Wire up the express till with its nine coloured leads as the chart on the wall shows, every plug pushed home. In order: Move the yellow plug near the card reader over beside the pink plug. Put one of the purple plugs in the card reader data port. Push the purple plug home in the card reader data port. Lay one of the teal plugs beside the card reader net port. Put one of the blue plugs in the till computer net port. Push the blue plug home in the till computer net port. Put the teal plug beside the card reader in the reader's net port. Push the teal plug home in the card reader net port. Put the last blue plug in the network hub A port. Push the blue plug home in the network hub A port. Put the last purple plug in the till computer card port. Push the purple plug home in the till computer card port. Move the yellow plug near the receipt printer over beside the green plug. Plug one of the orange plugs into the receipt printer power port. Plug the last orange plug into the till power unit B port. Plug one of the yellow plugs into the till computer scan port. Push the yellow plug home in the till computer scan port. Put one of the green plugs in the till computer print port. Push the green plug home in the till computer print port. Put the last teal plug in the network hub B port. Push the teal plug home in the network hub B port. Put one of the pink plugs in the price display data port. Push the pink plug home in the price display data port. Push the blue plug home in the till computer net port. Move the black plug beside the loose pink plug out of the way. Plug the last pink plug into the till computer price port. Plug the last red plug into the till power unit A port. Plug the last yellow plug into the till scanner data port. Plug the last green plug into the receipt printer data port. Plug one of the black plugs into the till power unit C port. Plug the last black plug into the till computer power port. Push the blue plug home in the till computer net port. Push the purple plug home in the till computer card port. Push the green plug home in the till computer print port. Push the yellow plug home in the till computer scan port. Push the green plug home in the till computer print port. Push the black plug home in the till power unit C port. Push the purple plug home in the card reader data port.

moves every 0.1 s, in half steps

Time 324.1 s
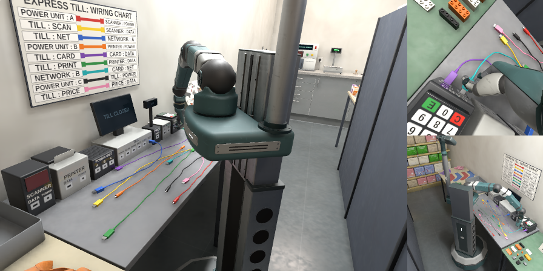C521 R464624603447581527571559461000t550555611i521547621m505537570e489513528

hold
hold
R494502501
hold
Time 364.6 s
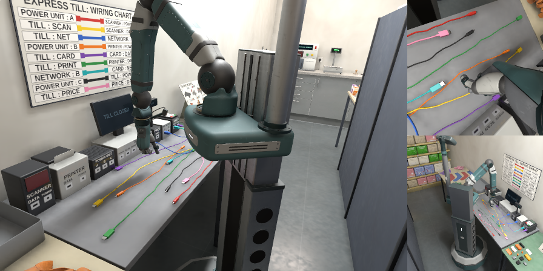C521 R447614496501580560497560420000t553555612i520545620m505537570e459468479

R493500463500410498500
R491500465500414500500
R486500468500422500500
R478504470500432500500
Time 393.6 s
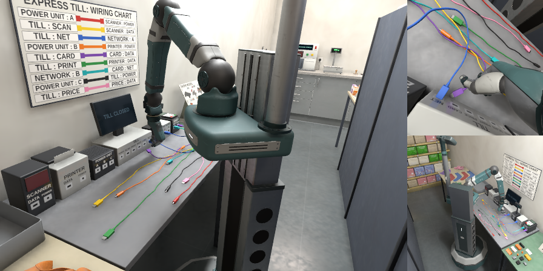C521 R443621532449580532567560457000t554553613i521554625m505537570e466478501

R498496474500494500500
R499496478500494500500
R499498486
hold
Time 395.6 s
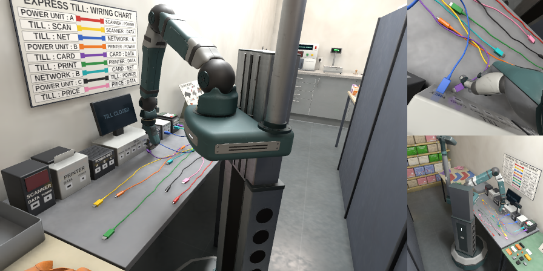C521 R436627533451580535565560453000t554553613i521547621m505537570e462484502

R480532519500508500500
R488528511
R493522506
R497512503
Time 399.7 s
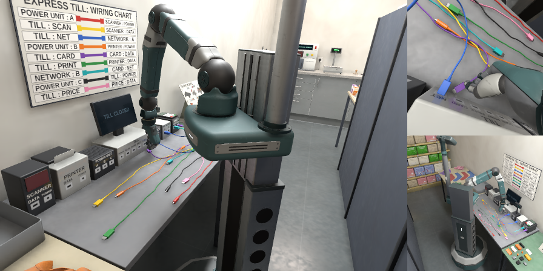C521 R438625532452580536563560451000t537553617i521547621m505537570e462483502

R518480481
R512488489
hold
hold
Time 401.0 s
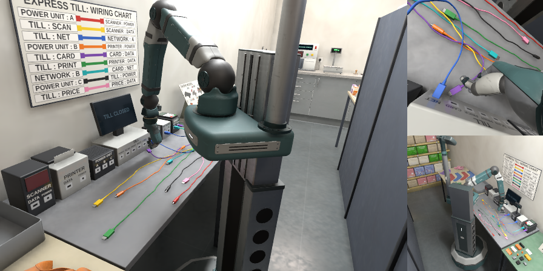C521 R440623530452580536564560451000t553553613i521545619m505537570e464480500

Rt501500500
hold
hold
R488514511
R477528522
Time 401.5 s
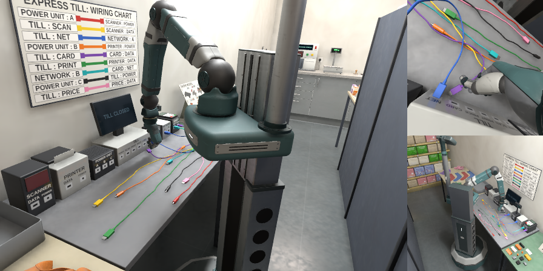C521 R439623530452580536564560451000t554553613i521545619m505537570e463481501

R475534525
R480534519
R488530511
R493526506
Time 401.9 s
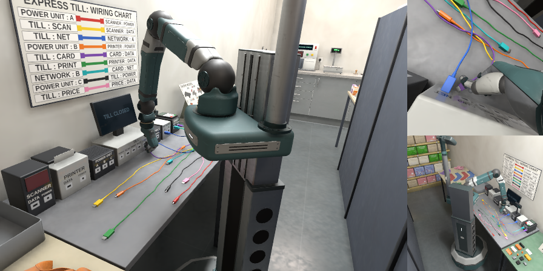C521 R435631535452580536564560451000t554553613i521545619m505537570e460489504

R497514503
Ri500502502
R500502500t499500499i500503503
Rt500497499i500504503
Rt500495501i500503501
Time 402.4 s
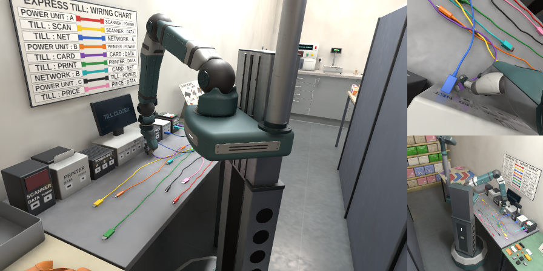C521 R434633535452580536564560451000t554553612i520546621m505537570e459491504

R500502500t501495502
R500504502t501496501i501503500
hold
Rt500499500i501503500
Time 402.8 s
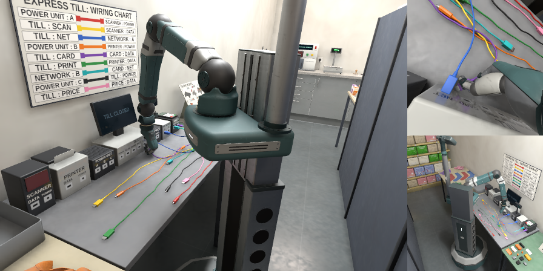C521 R434633535452580536564560451000t556549613i521545619m505537570e459491505

R500502500t500502499
Rt499506498i500502501
Rt490506501i500500501
Ri499498500
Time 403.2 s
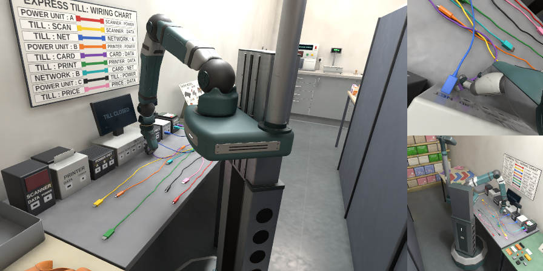C521 R434633535452580536564560451000t554552611i521545619m505537570e459491505

Ri499497500
hold
Rt494503501
Ri500499500
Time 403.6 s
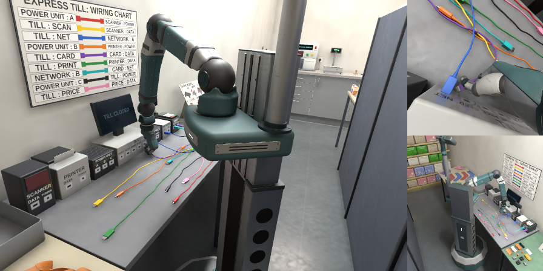C521 R435633535452580537563560451000t551552612i520544619m505537570e460491505

Ri501501500
Ri501503500
hold
Ri500501500
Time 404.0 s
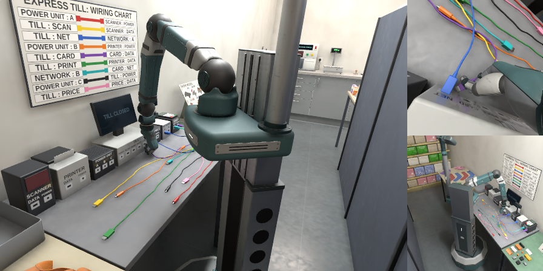C521 R434633535452580537563560451000t552553612i520545619m505537570e460491505

hold
Ri501500501
hold
R500502500
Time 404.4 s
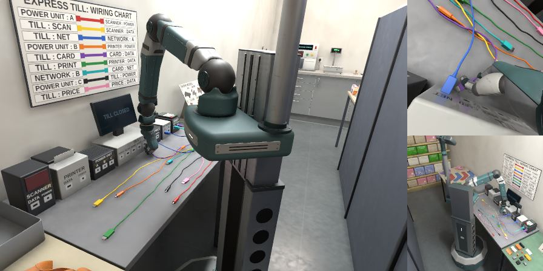C521 R435633535452580537563560451000t552553613i521545620m505537570e459491505

R502496500500496500500i500499500
R504488499500494500500
R506484499500488500500
R506484499500482500500i500501500
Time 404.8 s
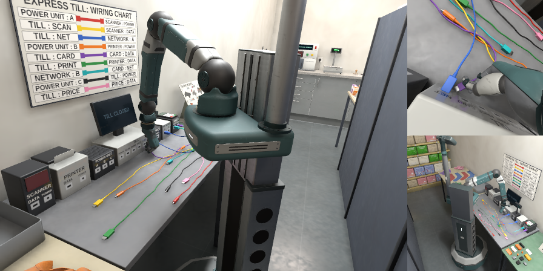C521 R435631535450580533567560456000t547555613i521544620m505537570e461489504

R506486500500480500500i500503500
R506486500500480500500i500502500
R506486499500480500500i500501500
R506486499500482500500i500499500
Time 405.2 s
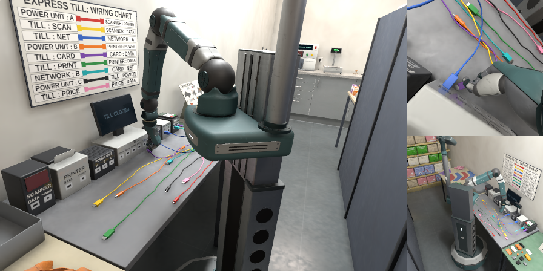C521 R436628534446580525572560466000t546555613i521546620m505537570e463486504

hold
R500498500500496500500
R500500500
hold
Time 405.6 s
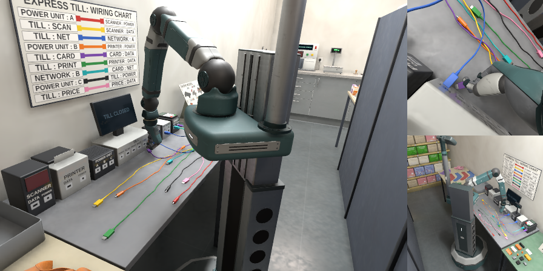C521 R437627534445580524573560469000t546555613i521545620m505537570e463485504

R502498500
R510482491
R518466483
R525460477500498500500
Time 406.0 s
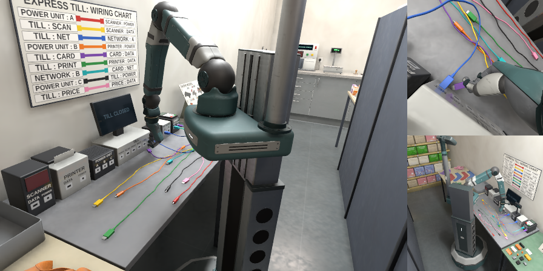C521 R439622532445580524573560469000t546555613i521545620m505537570e465481502

R530462472500496500500
R535470467500490500500
R541478459500484500500
R548482451500480500500
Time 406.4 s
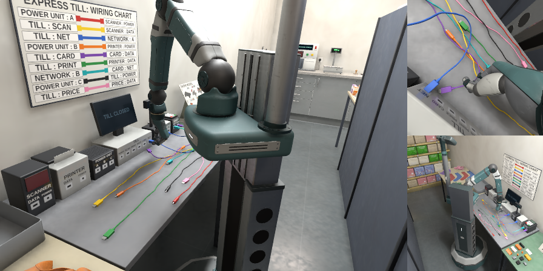C521 R446617525443580520575560474000t546555613i521545620m505537570e470473498

R547482449500474500500
R540486455500460500500
R529488466500448498500
R514492482500438498500
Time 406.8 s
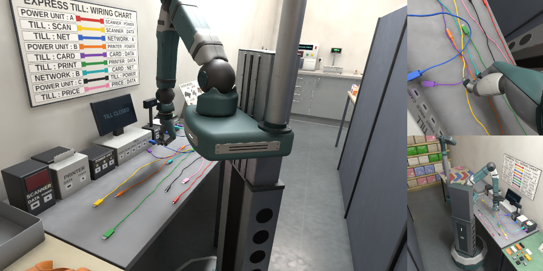C521 R455613514440580500580560501000t546555613i521545620m505537570e474468496

R502496493500432500500
R496498499500422500500
R494498500500412500500
R491498498500408500500
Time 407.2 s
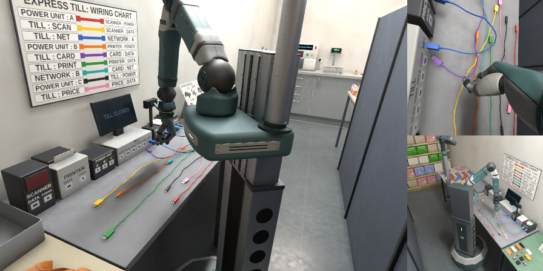C521 R455613512451580466565560546000t546555613i521545620m505537570e476467497

R491498496500408500500
R488498495500406500500
R488498493500406500500
R488496493500406500500
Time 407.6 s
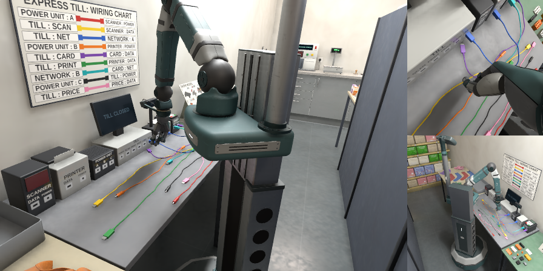C521 R453612511479580444527560575000t546555613i521545620m505537570e475468497

R488496493500408500500
R487498491500408500500
R487498489500406500500
R488496486500406500500
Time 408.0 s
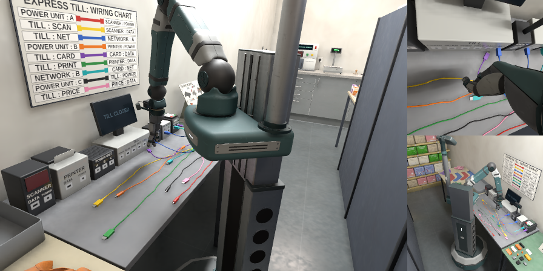C521 R452612509520580443473560575000t546555613i521545620m505537570e472469496

R488496484500408500500
R488496484500408500500
R492498484500408500500
R494498483500406500500
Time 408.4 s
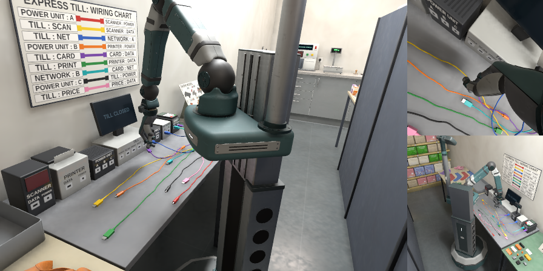C521 R451611506552580469431560541000t546555613i521545620m505537570e468469492

R494498483500406500500
R496496483500408500500
R498496482500408500500
R498498482500406500500
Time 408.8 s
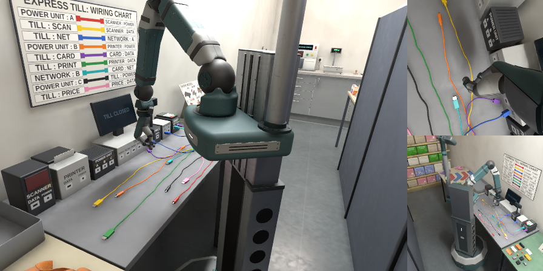C521 R450610504559580510421560487000t546555613i521545620m505537570e464468487

R500498482500408500500
R500498484500408500500
R502498483500406498500
R502498485500406498500
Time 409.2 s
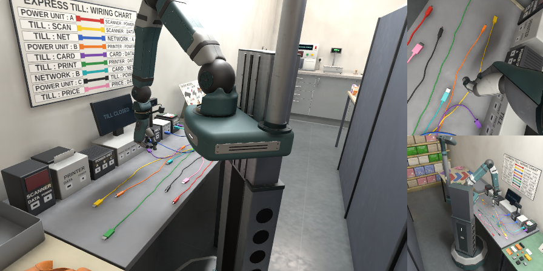C521 R449610501535580549453560435000t546555613i521545620m505537570e463466482

R505496486500408500500
R503496487500416500500
R496494484500424500500
R484490475500430500500
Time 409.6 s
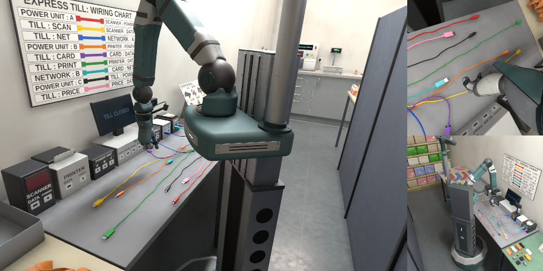C521 R448609499501580560498560420000t546555613i521545620m505537570e463464479

R473484466500434500500
R468482463500450498500
R471484468500468498500
R482492484500484500500
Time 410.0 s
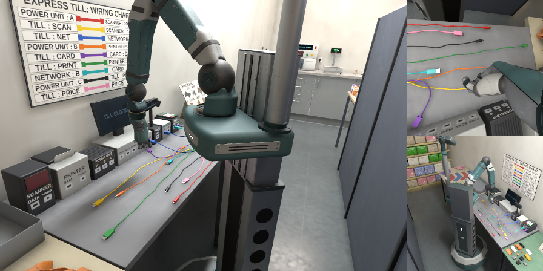C521 R441605491482580557525560424000t546555613i521545620m505537570e462461472

hold
R500500500
hold
hold
B495500506
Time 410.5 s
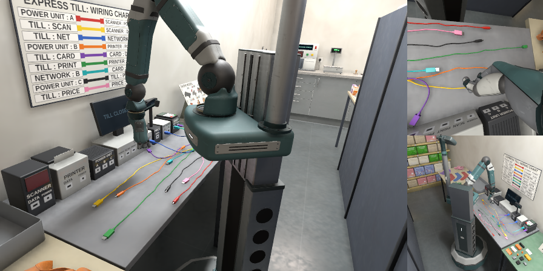C521 R441605491481580557525560424000t546555613i521545620m505537570e462461471

B486500516
B476499529
R504498499 B467499540
B458498549
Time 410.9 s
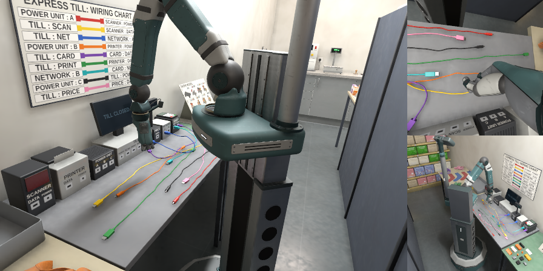C521 R446605487477580555531560426000t546555613i521545620m505537570e470461469

B450498558
B445497565
B440496572
R500500500 B437496576
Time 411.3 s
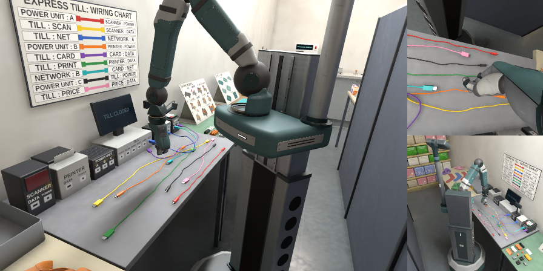C521 R460605480468580551543560432000t546555613i521545620m505537570e489461465

B435495577
B434495578
R500500500 B436495576
B439496571
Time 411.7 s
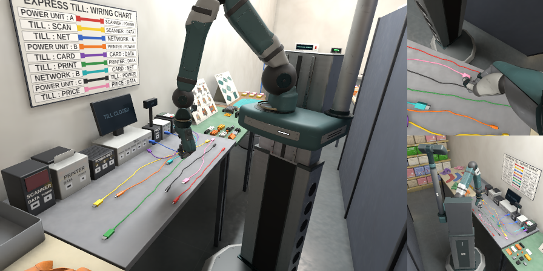C521 R485605473456580541559560446000t546555613i521545620m505537570e513461466

B444496566
B450497559
R498500500 B456497551
B464498541
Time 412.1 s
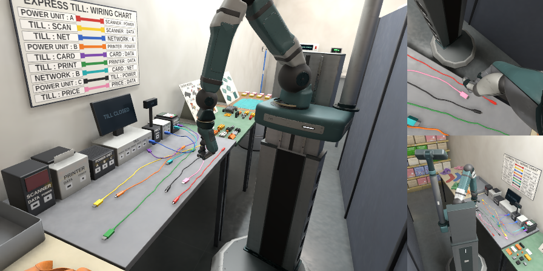C521 R502605472449580532568560458000t546555613i521545620m505537570e531461471

B474499530
B484499518
R498502499
hold
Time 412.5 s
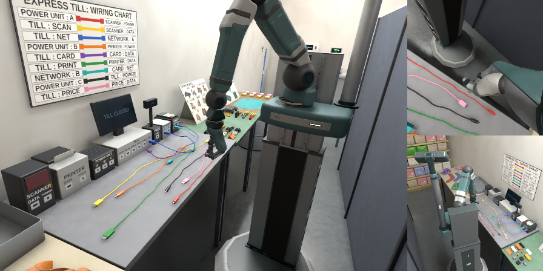C521 R508605474447580529570560462000t546555613i521545620m505537570e538461474

R498500500
hold
hold
hold
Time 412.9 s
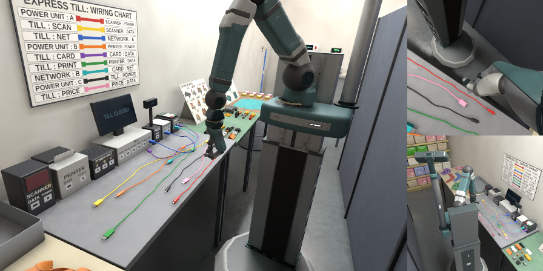C521 R508605474447580529570560462000t546555613i521545620m505537570e537461474

hold
hold
hold
R483504513500504500500 B500500500
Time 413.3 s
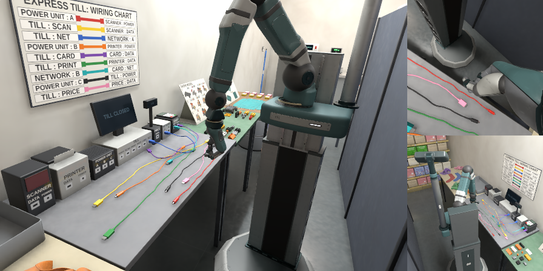C521 R508605473447580529570560462000t546555613i521545620m505537570e538461474

R462508528500510500500
R439510544500514500500
R421512557500518500500
R413512563500520500500
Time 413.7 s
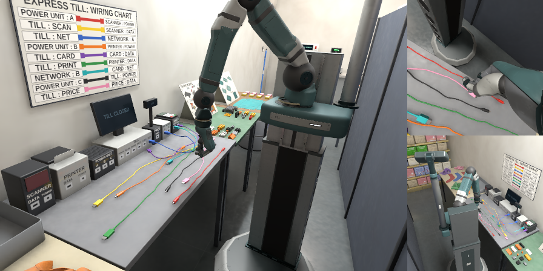C521 R496607482450580534566560455000t546555613i521545620m505537570e531465480

R409512566500522500500
R409510566500522500500
R409510566500522502500
R409512564500522502500
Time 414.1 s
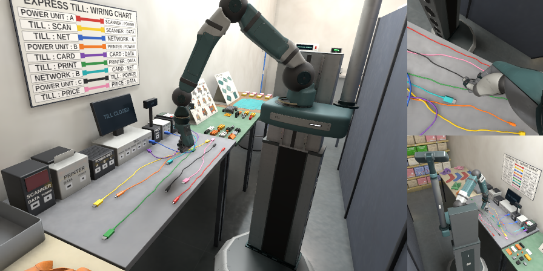C521 R477610497457580541558560445000t546555613i521545620m505537570e523473489

R409512566500522502500
R409510566500522502500
R411512564500522502500
R414516561500520500500
